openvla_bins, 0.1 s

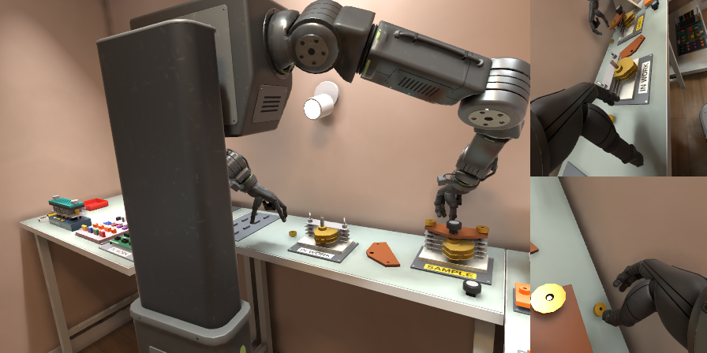R 515 114 908, 7 98 21, 4 -21 98, 39, tips 12 13 105, 20 65 105, 5 66 105, -8 34 56, -18 33 50. L 10 134 990, 8 98 21, -100 9 -4, 81, tips 12 10 103, 20 -87 105, 5 -89 106, -8 -34 55, -18 -33 50. Base. Camera 425, -8 -98 -20

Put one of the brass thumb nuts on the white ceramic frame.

130 136 130 128 135 130 123 128 128 128 128 128 128 128 128 128 128 128 128 128 128 128 128 128 128 128 128 128 255 128 128 128 128 128 128 128 128 128 128 128 128 128 128 128 128 128 128
